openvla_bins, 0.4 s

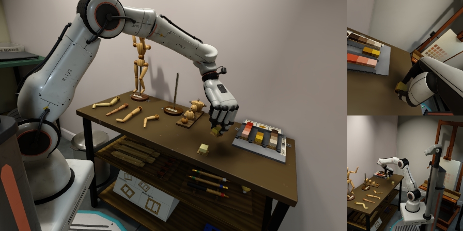R 183 51 805, -13 90 43, 56 42 -72, 10, tips 21 43 176, 23 85 178, 9 62 91, -14 59 81, -31 59 73. Base. Camera 450, 11 -90 -43

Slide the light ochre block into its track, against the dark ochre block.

198 138 126 134 84 105 0 128 128 128 128 128 128 128 129 127 128 129 128 128 129 127 128 128 128
